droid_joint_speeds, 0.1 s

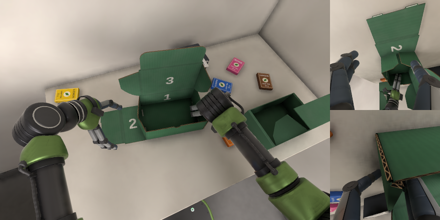R joints -14 -4 91 -36 -78 -59, 513 -169 22, 40 15 -90, 2 99 17, 3, tips 0 -14 142, 12 6 143, -12 6 145. L joints 7 -3 99 43 -66 153, 495 146 96, -7 -44 -90, 93 -35 10, 118, tips 0 68 146, 12 -66 147, -12 -67 147. Torso joints 707. Base. Camera 245 84 636, 44 -19 -88, -28 -96 6

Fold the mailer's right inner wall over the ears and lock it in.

[0.02, -0.06, 0.04, 0.00, 0.11, 0.00, 1.00, 0.000, 0.000, 0.000, 0.000, 0.000, 0.000, 0.000, 0.000, 0.000, -0.41, -0.09, 0.30, -0.41, -0.15, -1.03, 0.12, 0.000, -0.013, 0.001, 0.000, 0.012, 0.000, 0.000, 0.014, 0.000, 0.000, 0.000, 0.000, 0.00]
